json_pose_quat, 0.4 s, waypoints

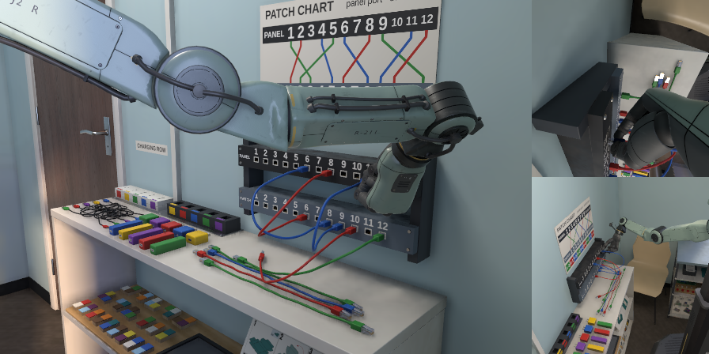R 487 598 225, -67 73 -9, 0 -12 -99, 0, tips 18 44 148, 22 67 150, 8 54 76, -14 52 68. Base. Camera 698 -254 411, -45 87 -20, 89 46 0
{"arm": {"position": [0.487, 0.598, 0.225], "rotation": [0.619, -0.698, -0.237, 0.271], "gripper": 0.000, "thumb": [0.018, 0.044, 0.148], "index": [0.022, 0.067, 0.150], "middle": [0.008, 0.054, 0.076], "ring": [-0.014, 0.052, 0.068]}, "base": [0.000, 0.000, 0.000]}

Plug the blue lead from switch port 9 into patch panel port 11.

{"arm": {"position": [0.486, 0.595, 0.224], "rotation": [0.619, -0.698, -0.237, 0.270], "thumb": [0.018, 0.043, 0.148], "index": [0.022, 0.069, 0.150]}}
